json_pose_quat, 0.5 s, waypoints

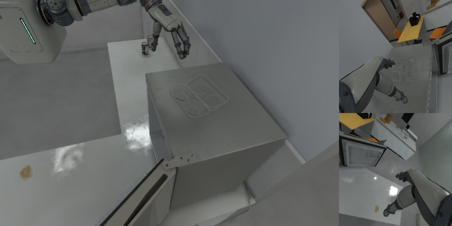R 382 34 791, 0 0 -100, 100 0 0, 96, tips 15 -12 123, 21 106 124, 4 106 125, -13 107 122, -28 104 102. L 352 578 675, 15 5 -99, -65 -75 -13, 96, tips 15 12 123, 21 -106 124, 4 -106 125, -13 -107 122, -28 -104 102. Camera 901 482 1007, -63 14 -76, 16 99 5
{"right": {"position": [0.382, 0.034, 0.791], "rotation": [0.001, -0.708, -0.706, -0.001], "gripper": 0.096, "thumb": [0.015, -0.012, 0.123], "index": [0.021, 0.106, 0.124], "middle": [0.004, 0.106, 0.125], "ring": [-0.013, 0.107, 0.122], "little": [-0.028, 0.104, 0.102]}, "left": {"position": [0.352, 0.578, 0.675], "rotation": [0.048, -0.932, 0.353, -0.062], "gripper": 0.096, "thumb": [0.015, 0.012, 0.123], "index": [0.021, -0.106, 0.124], "middle": [0.004, -0.106, 0.125], "ring": [-0.013, -0.107, 0.122], "little": [-0.028, -0.104, 0.102]}}

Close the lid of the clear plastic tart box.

{"left": {"position": [0.389, 0.671, 0.622], "rotation": [0.082, -0.989, 0.075, -0.100]}}
